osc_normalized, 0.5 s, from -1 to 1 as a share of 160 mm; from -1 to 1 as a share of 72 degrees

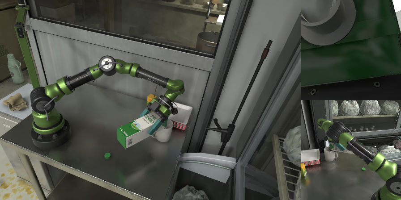R 381 -224 143, -71 -17 -68, 24 -97 0, 70. Camera 84 -812 782, 37 71 -60, 91 -41 8

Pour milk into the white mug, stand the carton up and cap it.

[0.000, 0.000, 0.000, 0.000, 0.000, 0.000, -0.39]
